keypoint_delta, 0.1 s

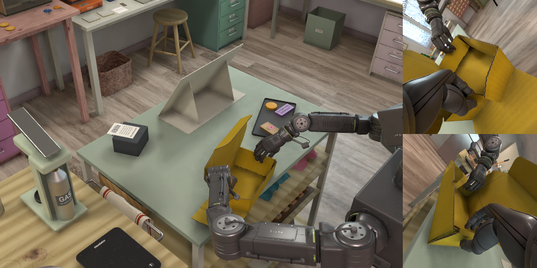R 257 1162 1298, -29 95 9, -84 -21 -51, 24, tips 11 20 104, 18 54 105, 3 61 105, -11 61 102, -24 56 92. L 101 1182 1133, -20 97 11, -57 -2 -82, 0, tips 11 -32 103, 18 -42 105, 4 -41 105, -10 -39 102, -23 -42 91. Base. Camera 2027, 1 62 78, 100 -1 0

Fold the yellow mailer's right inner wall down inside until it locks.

R485507509522504493519508480t500499500m500500500r500501500l500501500 L498509500501501498501501498t505471484i498519490m499509495r500502499l500500500
